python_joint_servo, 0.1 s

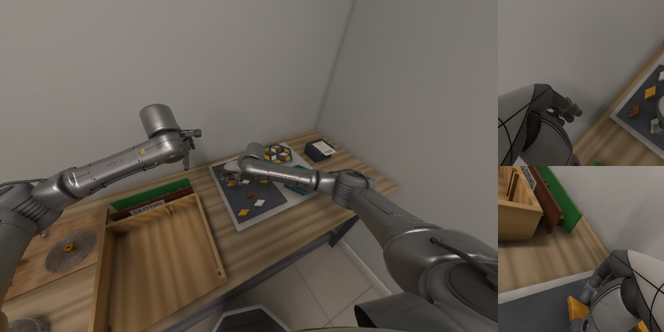R joints 50 33 -61 95 51 -54 14, 665 -24 45, 0 -1 -100, 59 81 -1, 11, tips 16 31 122, 18 70 124, 7 47 76, -11 43 68. L joints 60 45 -54 117 41 -93 73, 661 127 239, 0 0 -100, -100 0 0, 104, tips 9 10 133, 25 -112 135, 6 -113 135, -11 -113 131. Torso joints 775. Camera 138 -14 658, 71 -13 -69, -17 -98 0
right.servo_j([0.880, 0.583, -1.068, 1.666, 0.891, -0.948, 0.243])
right.gripper.move(0.011)
right.move_thumb(0.016, 0.031, 0.122)
right.move_index(0.018, 0.070, 0.124)
right.move_middle(0.007, 0.047, 0.076)
right.move_ring(-0.011, 0.043, 0.068)
left.servo_j([1.041, 0.789, -0.946, 2.050, 0.716, -1.616, 1.277])
left.gripper.move(0.104)
left.move_thumb(0.009, 0.010, 0.133)
left.move_index(0.025, -0.112, 0.135)
left.move_middle(0.006, -0.113, 0.135)
left.move_ring(-0.011, -0.113, 0.131)
torso.move(0.775)

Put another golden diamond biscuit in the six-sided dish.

right.servo_j([0.850, 0.649, -1.037, 1.754, 0.849, -1.009, 0.343])
right.gripper.move(0.000)
right.move_thumb(0.016, 0.035, 0.121)
right.move_index(0.019, 0.066, 0.123)
right.move_middle(0.007, 0.047, 0.074)
right.move_ring(-0.011, 0.043, 0.066)
left.servo_j([1.041, 0.789, -0.946, 2.050, 0.716, -1.617, 1.278])
